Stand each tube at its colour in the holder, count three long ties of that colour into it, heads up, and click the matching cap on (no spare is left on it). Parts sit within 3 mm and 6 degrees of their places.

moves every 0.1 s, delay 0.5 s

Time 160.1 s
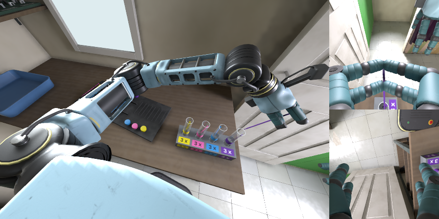C554 R617579252500600500410500544112t519434631i519566631m481566631r481434631e603514177 L588565293582553478475499403000t519505609i519493610m481494608r481505608e473560326 E526553

hold
L501500499501501499500
L503502499502501499500
L501505499502501499500
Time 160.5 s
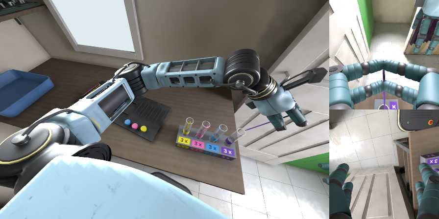C554 R617579252500600500410500544112t519434631i519566631m481566631r481434631e603514177 L589565292583552478475500403000t519505609i519493610m481494608r481505608e474561325 E526553

L497508500
L491517501
L486525503
L480529504501500502500
L475530506501500505500
L472529507501500510500
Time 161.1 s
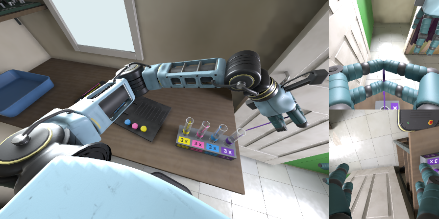C554 R617579252500600500410500544112t519434631i519566631m481566631r481434631e603514177 L590566292583551478474502404000t519505609i519493610m481494608r481505608e474561325 E526553

L471529507501500514500
L474532507501501516500
L479535506501501515500
L484539505499501511500
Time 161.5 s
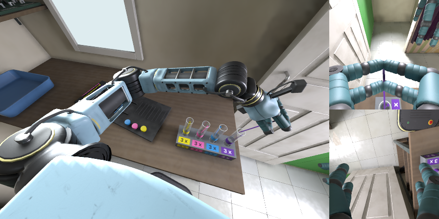C554 R617579252500600500410500544112t519434631i519566631m481566631r481434631e603514177 L586574293583552478474502404000t519505609i519493610m481494608r481505608e470565326 E526553

L488539503498500506500
L492531502
L494521501498500501500
L497511500
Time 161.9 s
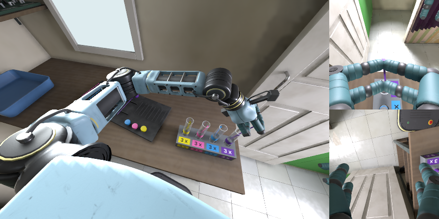C554 R617578252500600500410500544112t519434631i519566631m481566631r481434631e603514177 L577584295575563479474500404000t519505609i519493610m481494608r481505608e463566327 E526553

hold
hold
hold
hold
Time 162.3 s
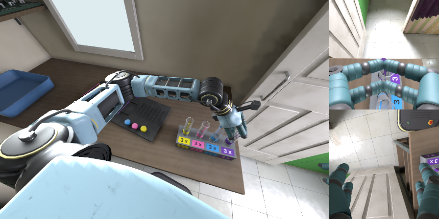C554 R617579252500600500410500544112t519434631i519566631m481566631r481434631e603514177 L573598297569569478473496404000t519505609i519493610m481494608r481505608e461570327 E526553

L498498499t500498498i500505496m500504497r500497497
L499497499t500500499i500500501m500499500r500499500
L499494500t500502500i500498500m500498500r500502500
L497491501t500508500i500492500m500493500r500507500
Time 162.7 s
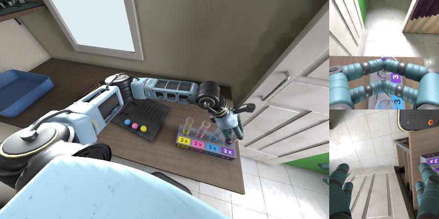C554 R617579252500600500410500544112t519434631i519566631m481566631r481434631e603514177 L572601297568569477473494404000t519506609i519493610m481494608r481505608e460571327 E526553

L487481506498498503500t500508500i500493499m500493500r500508500
L475474514496495506500r500507500
L457476525493491510500t500503500
L443485533491489514500
L434497538490487516500
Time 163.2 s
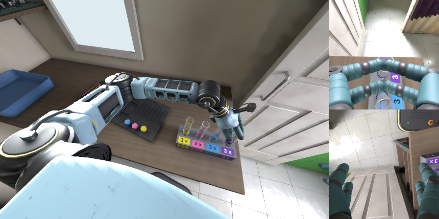C554 R618579252500600500410500544112t519434631i519566631m481566631r481434631e603514177 L572599297568569477473494404000t519507609i519492610m481492609r481507609e460571327 E526553

L431504539489486517500
L431509540490485517500
L431512539491485518500
L431514539492485518500
